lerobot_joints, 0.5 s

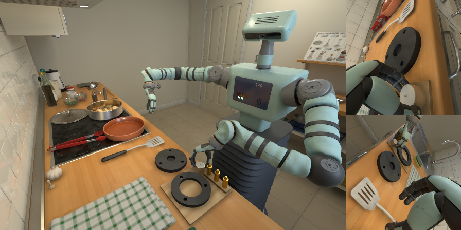R joints 36 81 -23 101 131 -76 -43, 474 -342 1070, 31 -5 -95, 17 98 0, 44, tips 12 11 104, 18 68 105, 4 67 105. L joints 53 38 -61 117 58 -85 54, 431 30 933, 16 13 -98, -65 76 0, 36, tips 12 -14 105, 18 -63 106, 4 -63 106. Torso joints 305. Base. Camera 839 404 1437, -52 -74 -44, -82 58 -1
{"right_j1.pos": 35.7, "right_j2.pos": 81.5, "right_j3.pos": -22.7, "right_j4.pos": 101.4, "right_j5.pos": 130.7, "right_j6.pos": -75.9, "right_j7.pos": -43.3, "right_grip.pos": 54, "right_thumb_x.pos": 12.2, "right_thumb_y.pos": 11.2, "right_thumb_z.pos": 104.1, "right_index_x.pos": 17.7, "right_index_y.pos": 67.5, "right_index_z.pos": 105.3, "right_middle_x.pos": 3.5, "right_middle_y.pos": 67.2, "right_middle_z.pos": 104.8, "left_j1.pos": 52.9, "left_j2.pos": 38.0, "left_j3.pos": -60.7, "left_j4.pos": 116.8, "left_j5.pos": 57.9, "left_j6.pos": -85.1, "left_j7.pos": 54.3, "left_grip.pos": 45, "left_thumb_x.pos": 12.5, "left_thumb_y.pos": -14.5, "left_thumb_z.pos": 104.9, "left_index_x.pos": 17.8, "left_index_y.pos": -63.3, "left_index_z.pos": 105.6, "left_middle_x.pos": 3.5, "left_middle_y.pos": -63.0, "left_middle_z.pos": 105.5, "t1.pos": 304.6, "forward.pos": 0.0, "left.pos": 0.0, "turn_left.pos": 0.0}

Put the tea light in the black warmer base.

{"right_j1.pos": 35.7, "right_j2.pos": 81.4, "right_j3.pos": -22.7, "right_j4.pos": 101.2, "right_j5.pos": 130.8, "right_j6.pos": -76.0, "right_j7.pos": -43.4, "right_grip.pos": 54, "right_thumb_x.pos": 12.2, "right_thumb_y.pos": 10.9, "right_thumb_z.pos": 104.1, "right_index_x.pos": 17.7, "right_index_y.pos": 67.2, "right_index_z.pos": 105.3, "right_middle_x.pos": 3.5, "right_middle_y.pos": 67.4, "right_middle_z.pos": 104.9, "left_j1.pos": 58.2, "left_j2.pos": 34.9, "left_j3.pos": -59.5, "left_j4.pos": 114.2, "left_j5.pos": 63.1, "left_j6.pos": -88.9, "left_j7.pos": 56.1, "left_grip.pos": 22, "left_thumb_x.pos": 13.0, "left_thumb_y.pos": -26.5, "left_thumb_z.pos": 102.4, "left_index_x.pos": 17.8, "left_index_y.pos": -54.6, "left_index_z.pos": 104.2, "left_middle_x.pos": 3.5, "left_middle_y.pos": -57.5, "left_middle_z.pos": 104.1, "t1.pos": 304.6, "forward.pos": 0.0, "left.pos": -0.1, "turn_left.pos": 0.0}
